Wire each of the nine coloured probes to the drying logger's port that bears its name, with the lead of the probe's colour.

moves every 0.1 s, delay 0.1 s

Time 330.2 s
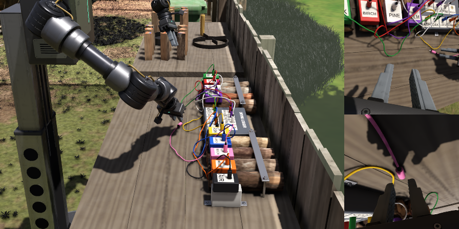C524 R505704680529575559410500544021e468630582 L501640762533585458465470411027e426569822

R502516505
R501509502
R500506500501500500478
hold
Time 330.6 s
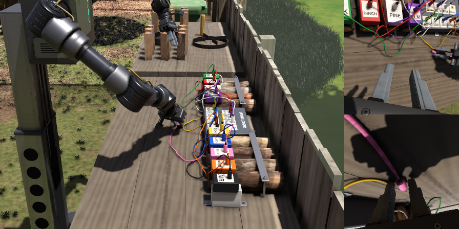C524 R505709682530574560410500544021e466633585 L501641763532585458465470411027e426569822

hold
hold
hold
hold
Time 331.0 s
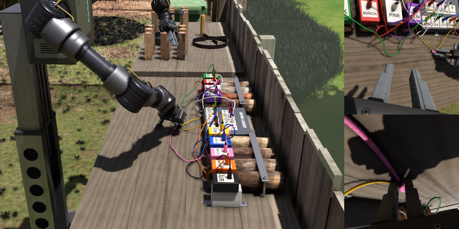C524 R505709682530574560410500544012e466633585 L501641762532585458465470411027e426569822

hold
R500496500
R500490500
R501480499e507488494
R501472498499499499500e510484492
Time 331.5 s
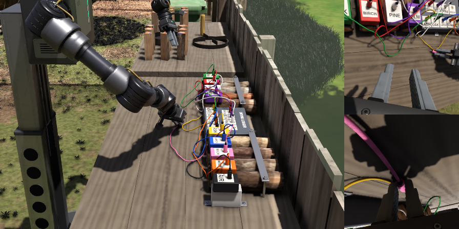C524 R505707682530574560410500545012e467631583 L501641762532585458465470411027e426569822

R502465497495495493500e514478492
R503461496490490486500e518472494
R504463495486486481500
R505467495483484479500
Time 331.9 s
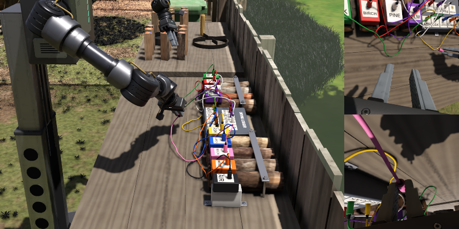C524 R507693680534575556408515536012e474621581 L501641762532585458465470411027e426569822

R505473494482484480500
R506476492481484480500
R506481491481484481500
R506483491480484482500
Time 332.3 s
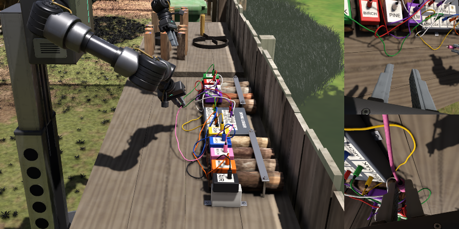C524 R509682678545577546412547506012e480609583 L501641762532585458465470411027e426569822

R506485491480484483500e514470515
R507486490479484484500e513469518
R507486490478484485500e511472520
R507487490477484486500e509475521
